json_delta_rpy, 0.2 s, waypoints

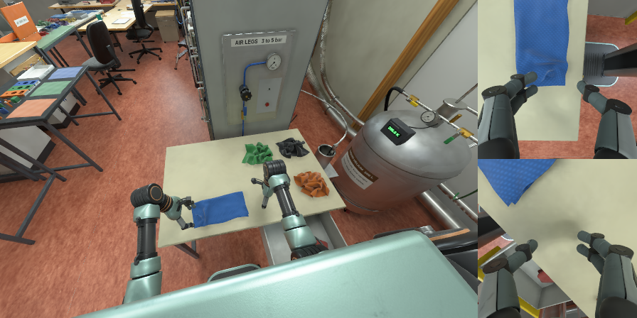R 425 -213 831, -6 3 -100, 86 -51 -7, 62, tips 0 -40 145, 12 39 146, -12 39 146. L 402 135 875, -3 -38 -92, -100 0 3, 62, tips 0 40 146, 12 -39 147, -12 -39 147. Base. Head -12 52. Camera 126 -16 1579, 60 -13 -79, -21 -98 0

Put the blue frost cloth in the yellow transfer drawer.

{"right": {"position": {"x": 5.7, "y": 1.8, "z": 1.1}, "rotation": {"roll": 0.0, "pitch": 0.1, "yaw": 9.5}, "thumb": {"thumb_x": 0.0, "thumb_y": -0.2, "thumb_z": 0.0}, "index": {"index_x": 0.0, "index_y": 0.4, "index_z": 0.0}, "middle": {"middle_x": 0.0, "middle_y": 0.9, "middle_z": 0.0}}, "left": {"position": {"x": 0.0, "y": 0.1, "z": 0.0}, "thumb": {"thumb_x": 0.0, "thumb_y": -0.2, "thumb_z": -0.1}, "index": {"index_x": 0.0, "index_y": -0.3, "index_z": 0.0}, "middle": {"middle_x": 0.0, "middle_y": 0.4, "middle_z": 0.2}}, "base": {"forward": -0.1, "left": -0.1, "turn_left": 0.0}, "head": {"pan": 0.2, "tilt": 0.0}}
